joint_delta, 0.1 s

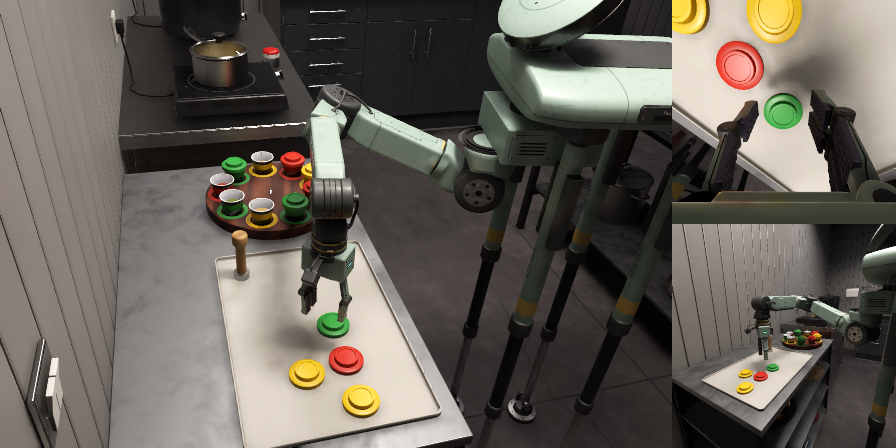R joints 17 111 -84 108 -69 89 29, 577 296 892, 0 -1 -100, 89 -46 1, 57. Torso joints 584. Base. Camera 626 1120 1657, -6 -82 -57, -100 4 5

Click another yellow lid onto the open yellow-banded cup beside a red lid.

R420500479466494486536500 B500500500
